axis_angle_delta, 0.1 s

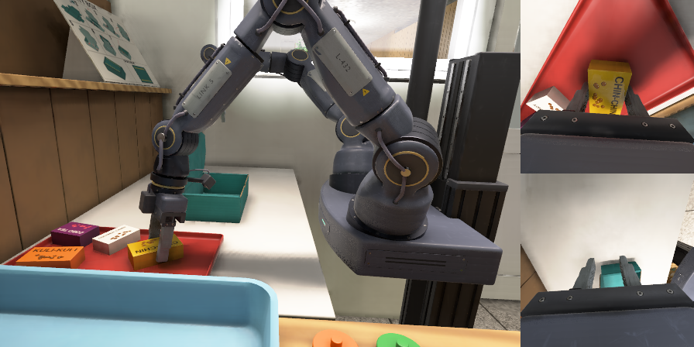R 545 -332 240, -9 4 -100, -100 -3 9, 40. L 530 245 24, 16 13 -98, -63 78 0, 55. Base. Camera 287 765 323, 8 -97 -25, -100 -9 3

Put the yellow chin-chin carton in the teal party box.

right position: 0.0 0.0 0.0
left position: 0.0 0.1 1.8; gripper: 5.0
